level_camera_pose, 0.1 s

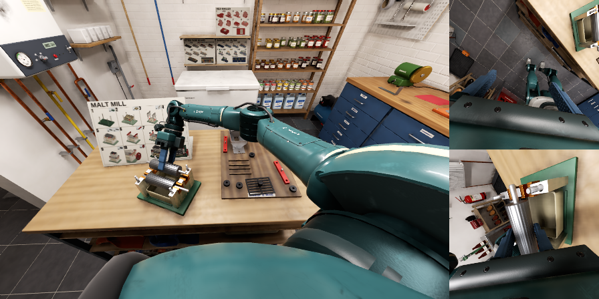R -216 420 363, -22 73 -65, 24 68 69, 40. L -372 190 2, 0 100 0, 85 0 53, 110. Base. Head -32 43. Camera 558, 0 68 73, 100 0 0
R446605341478573435524568569040 L407548250500600500585500553110 B500500500 E500500

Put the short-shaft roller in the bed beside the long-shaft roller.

R446605341477572435524569569030 E501500
